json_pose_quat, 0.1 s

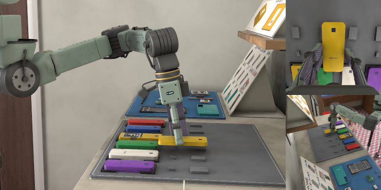R 683 -154 56, 20 -3 -98, -13 -99 0, 53. Base. Camera 551 -1239 369, 3 98 -19, 100 -3 1
{"arm": {"position": [0.683, -0.154, 0.056], "rotation": [0.008, 0.993, -0.062, 0.100], "gripper": 0.053}, "base": [0.000, 0.000, 0.000]}

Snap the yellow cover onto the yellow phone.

{"arm": {"position": [0.651, -0.116, 0.055], "rotation": [0.007, 0.993, -0.064, 0.096], "gripper": 0.048}}
